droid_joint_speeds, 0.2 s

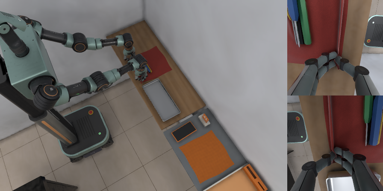R joints 48 -14 31 -9 -80 12, 620 -89 17, 0 0 -100, 100 1 0, 0, tips 0 -7 146, 12 5 147, -12 4 147. L joints 46 -13 35 -9 -81 12, 619 103 17, 1 0 -100, -100 -2 -1, 0, tips 0 8 146, 12 -4 147, -12 -4 147. Torso joints 826. Base. Camera 304 -854 1493, 17 39 -91, 90 -44 -3

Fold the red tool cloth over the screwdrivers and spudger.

[0.00, 0.00, 0.01, 0.00, 0.00, 0.00, 1.00, 0.000, 0.000, 0.000, 0.000, 0.000, 0.000, 0.000, 0.000, 0.000, 0.00, 0.00, 0.01, 0.00, 0.00, 0.00, 1.00, 0.000, 0.000, 0.000, 0.000, 0.000, 0.000, 0.000, 0.000, 0.000, 0.000, 0.000, 0.000, 0.00]
